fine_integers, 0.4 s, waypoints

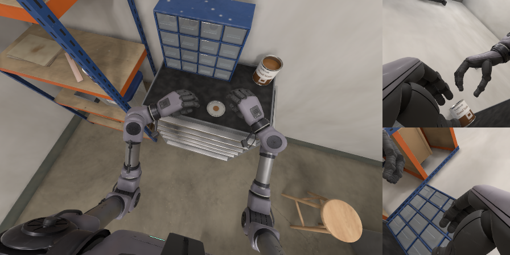R 554 -78 1112, 63 52 -57, 37 45 82, 30, tips 15 24 125, 22 69 126, 5 69 125, -13 70 122, -33 70 110. L 487 71 1112, 46 -67 -58, -30 49 -82, 30, tips 15 -24 124, 22 -69 125, 5 -70 125, -13 -70 122, -33 -71 110. Base. Camera 214 12 1599, 35 8 -93, 24 -97 0
55405,-7778,111211,9187,22719,11283,3037,1488,2381,12491,2244,6900,12563,500,6937,12520,-1279,6953,12155,-3296,7038,10952,48679,7065,111210,-7252,24565,-12567,3001,1518,-2446,12386,2248,-6936,12542,500,-6957,12543,-1282,-7002,12186,-3304,-7078,10963,0,0,0

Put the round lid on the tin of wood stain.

55378,-7592,111112,9197,22716,11301,3096,1500,2390,12492,2237,6953,12583,500,6969,12530,-1320,7005,12179,-3329,7047,10953,48632,7254,111154,-7249,24575,-12546,3006,1526,-2434,12386,2263,-6990,12527,500,-6975,12549,-1318,-6994,12190,-3285,-7066,10962,311,-1360,43
